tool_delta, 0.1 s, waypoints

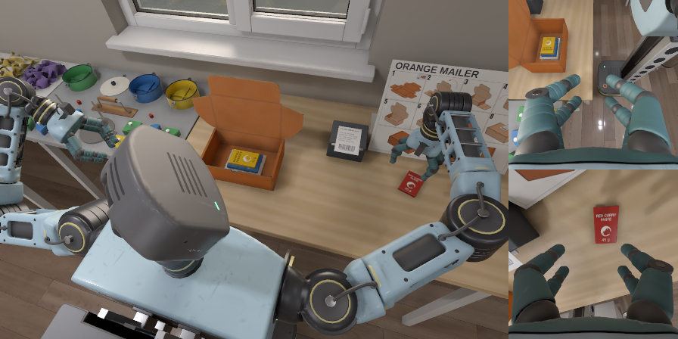R 408 705 500, -1 100 0, 74 1 -67, 76, tips 19 -47 131, 19 46 131, -19 46 131, -19 -46 131. L -426 551 479, 67 71 -21, -30 0 -95, 35, tips 18 25 131, 19 -25 130, -19 -26 131, -19 26 131. Base. Camera 821, -6 81 58, 100 7 0

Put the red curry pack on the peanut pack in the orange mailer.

R523528500499501495501t500500500i500500500m500501500r500500500 L500500500500500500499t500500500i500500500m500499499r500500500 B500500500
